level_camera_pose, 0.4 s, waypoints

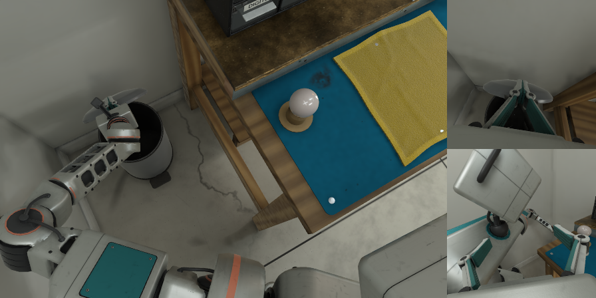R 424 518 -22, -100 8 -6, -6 -7 100, 144. L -335 1025 451, -38 62 69, 88 0 48, 0. Camera 1602, 3 96 28, 100 -3 0
R606629245400508494494493600144 L416756363462562569588500548000

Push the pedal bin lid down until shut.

R606629245400508495494493600144 L423765351463562569588500548000
